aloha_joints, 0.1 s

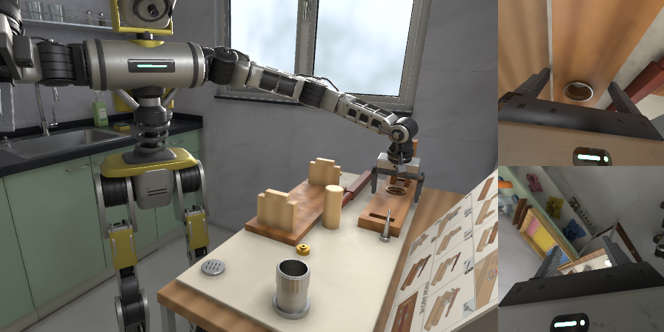R joints 101 66 -76 119 -96 96 141, 438 -283 345, 42 -5 -91, -91 -3 -42, 76. L joints 55 63 -66 47 -109 77 104, 408 632 43, -11 21 -97, -87 -49 0, 110. Torso joints 452. Camera 987 -186 421, -84 45 -31, 47 88 1
[0.960, 1.107, -1.152, 0.817, -1.910, 1.341, 1.807, 1.00, 1.758, 1.155, -1.319, 2.084, -1.678, 1.684, 2.456, 0.70, 0.452]

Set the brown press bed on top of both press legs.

[0.943, 1.084, -1.153, 0.772, -1.906, 1.309, 1.788, 1.00, 1.758, 1.156, -1.319, 2.084, -1.678, 1.684, 2.456, 0.70, 0.452]
